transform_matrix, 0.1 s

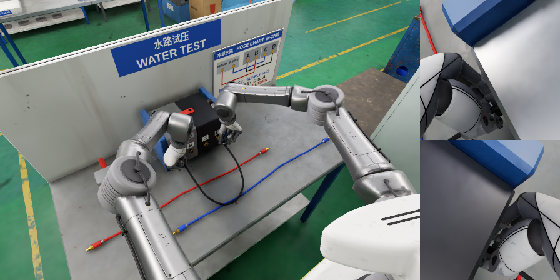R 702 -192 74, 5 42 -91, -2 -91 -42, 9, tips 16 36 135, 25 63 136, 5 60 136, -11 46 60. L 697 19 75, 4 -42 -91, 4 -91 42, 8, tips 16 -35 135, 26 -62 136, 9 -57 135, -11 -46 61. Base. Camera 127 238 876, 57 -36 -74, -54 -84 -1
right matrix: 0.999 -0.024 0.046 0.702 -0.041 -0.906 0.422 -0.192 0.032 -0.423 -0.906 0.074; gripper: 0.009; thumb: 0.016 0.036 0.135; index: 0.025 0.063 0.136; middle: 0.005 0.060 0.136; ring: -0.011 0.046 0.060
left matrix: 0.999 0.036 0.038 0.697 0.048 -0.906 -0.421 0.019 0.020 0.422 -0.906 0.075; gripper: 0.008; thumb: 0.016 -0.035 0.135; index: 0.026 -0.062 0.136; middle: 0.009 -0.057 0.135; ring: -0.011 -0.046 0.061
base: 0.000 0.000 0.000

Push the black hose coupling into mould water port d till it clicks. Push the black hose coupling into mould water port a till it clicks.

right matrix: 0.998 -0.024 0.054 0.707 -0.045 -0.905 0.423 -0.193 0.039 -0.425 -0.905 0.075; gripper: 0.000; thumb: 0.020 0.067 0.122; index: 0.022 0.045 0.129; middle: 0.005 0.046 0.128
left matrix: 0.998 0.039 0.054 0.707 0.058 -0.905 -0.422 0.020 0.032 0.424 -0.905 0.075; gripper: 0.000; thumb: 0.020 -0.068 0.122; index: 0.023 -0.048 0.130; middle: 0.005 -0.043 0.128; ring: -0.012 -0.047 0.060
